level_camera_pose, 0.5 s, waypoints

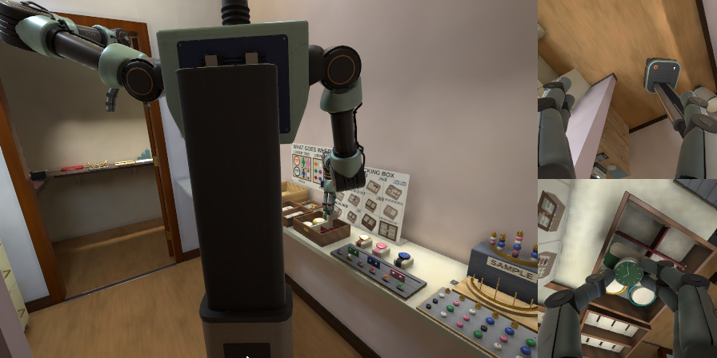R 264 449 1078, 1 100 0, -50 0 -86, 30, tips 0 -24 145, 12 23 146, -12 23 146. L -541 -43 1006, 0 100 0, 100 0 -4, 126, tips 0 75 145, 12 -74 147, -12 -74 147. Base. Camera 569, -1 26 97, 100 5 0
R566612519501600500450500414030t500500500i500500500m500500500 L365489501500600500600500496126t500500500i500500500m500500500 B500500500

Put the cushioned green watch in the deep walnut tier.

R566621519499600500450500414015t500508498i500494498m500495498 L365489502500600500600500496126
